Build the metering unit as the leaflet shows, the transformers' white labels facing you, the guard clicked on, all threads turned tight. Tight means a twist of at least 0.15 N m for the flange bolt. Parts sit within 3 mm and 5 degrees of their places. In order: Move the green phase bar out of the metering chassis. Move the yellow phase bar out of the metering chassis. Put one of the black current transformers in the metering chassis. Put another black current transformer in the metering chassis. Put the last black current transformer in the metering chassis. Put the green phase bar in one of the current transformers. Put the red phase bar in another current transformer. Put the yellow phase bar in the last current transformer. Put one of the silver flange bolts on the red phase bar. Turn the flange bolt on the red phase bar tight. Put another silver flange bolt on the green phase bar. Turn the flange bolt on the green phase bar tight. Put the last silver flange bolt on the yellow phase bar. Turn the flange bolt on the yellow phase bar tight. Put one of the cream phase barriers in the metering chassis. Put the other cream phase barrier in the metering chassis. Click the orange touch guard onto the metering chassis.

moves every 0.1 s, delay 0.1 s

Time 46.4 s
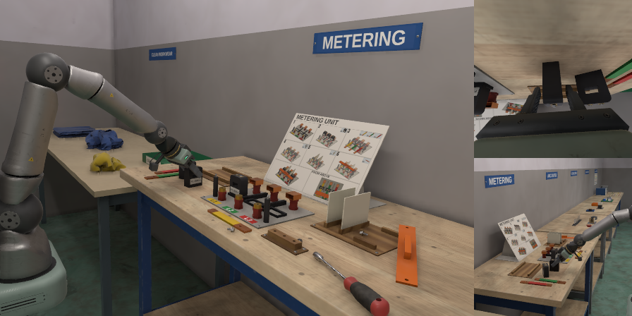C512 R467583581552571548432500573050e379497499

R500499500500500500460
R500500500500500500460
R500500500500500500490
R500500500500500500490
R500500500501500500490
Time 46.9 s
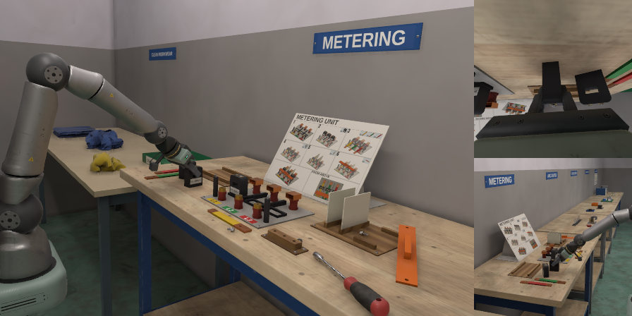C512 R467583581552571548432501573030e379497499

hold
hold
R500500501500500500500
hold
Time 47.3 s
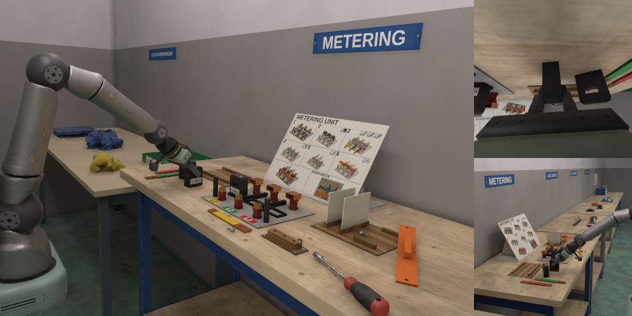C512 R467583581552570548432500573030e379497498

hold
hold
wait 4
R500490501
R501480500
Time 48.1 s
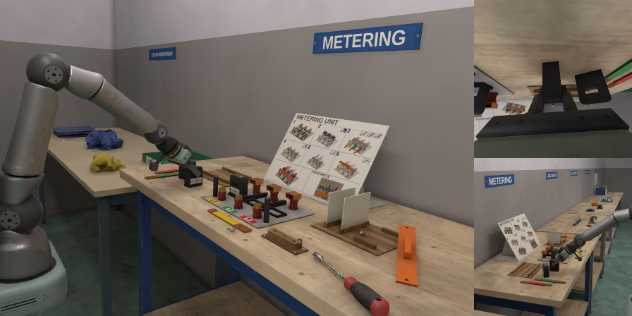C512 R467581582552570548432500573030e378497498

R507471493500504500500
R514465487500508500500
R522460481500514500500
R530459474500521500500
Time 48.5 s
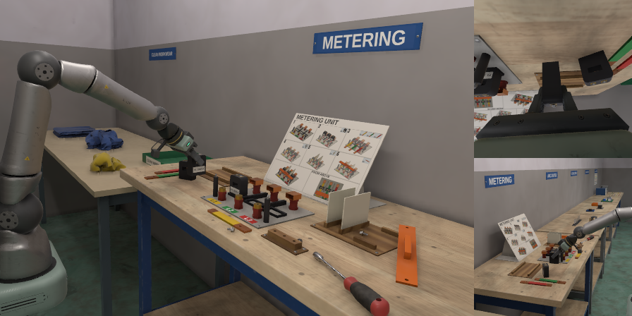C512 R472567576557571541441500581030e373496497

R536464469500526500500
R539471464500530499500
R543483460500532499500
R545492458500533499500
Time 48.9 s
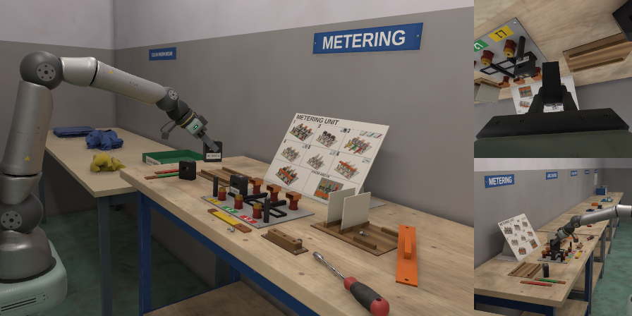C512 R489554561569571513481500598030e378497499

R545497457500534500500e537511510
R543500458500534500500
R543504457500535499500
R540510460499536499500
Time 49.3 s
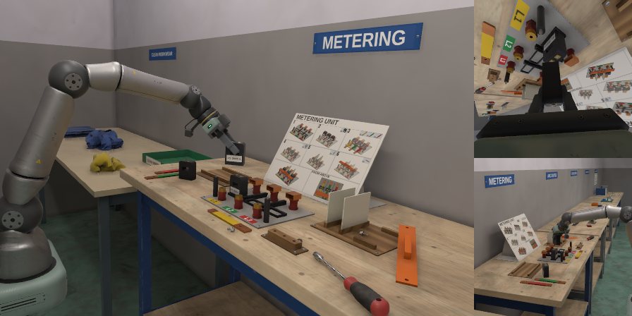C512 R509554542567571477533500594030e395504505

R533524465499536500500
R525537471500535500500
R515541482500527500500
R506538492500518500500
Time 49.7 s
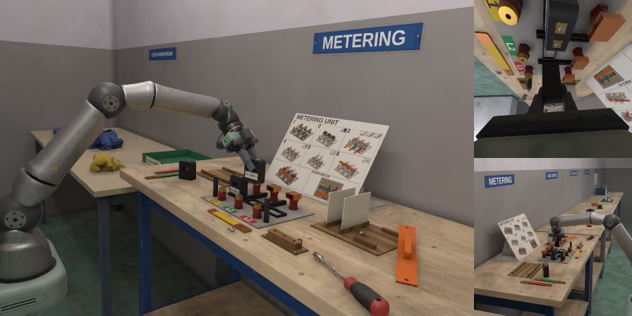C512 R520568529547571447575501567030e414518515

R500529497499511499500
R499519499499506500500
R499509499
hold
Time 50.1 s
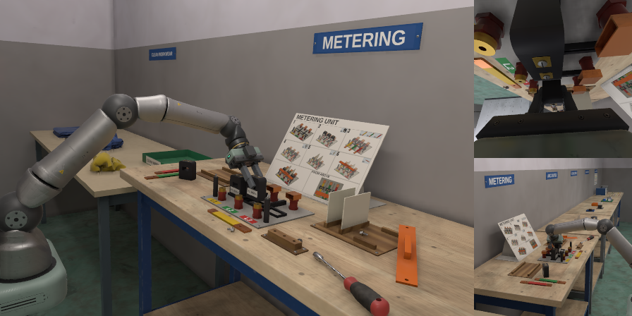C512 R520578528540570442582501558030e419522518

hold
hold
R499502501
R499504500501500499500
R499505500
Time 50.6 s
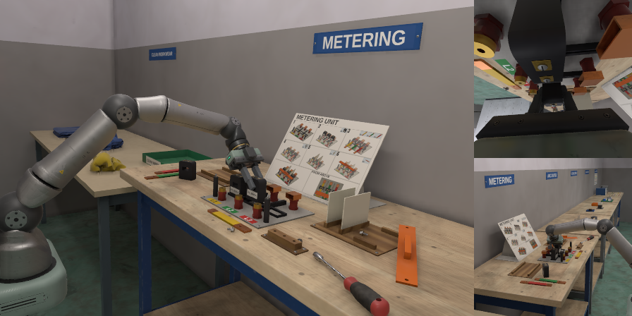C512 R520578528540570442582501558030e418522518

R499505500e503501497
R500506501
R500505500
hold
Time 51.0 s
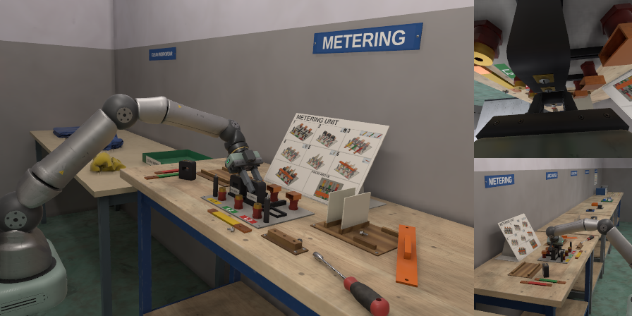C512 R520581528541571442582500558030e419522517

hold
hold
R500500500500500500510
hold
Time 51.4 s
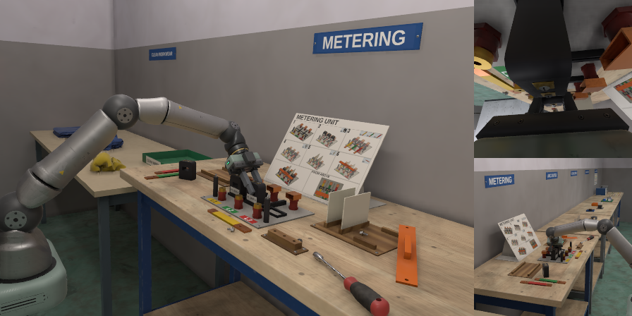C512 R520581528541571442582500558040e419522517

hold
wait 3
R498492503
R496483506
R492475509
